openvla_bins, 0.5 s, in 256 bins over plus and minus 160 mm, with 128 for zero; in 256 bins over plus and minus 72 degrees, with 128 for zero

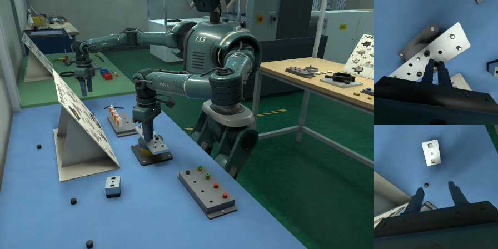R -480 -159 1420, -1 91 41, 9 -41 91, 58. L -134 43 1038, 0 91 42, -41 38 -83, 12. Base. Camera 556, 1 -91 -42

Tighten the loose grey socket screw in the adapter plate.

128 128 128 128 128 128 136 128 128 128 128 125 127 62 128 128 128
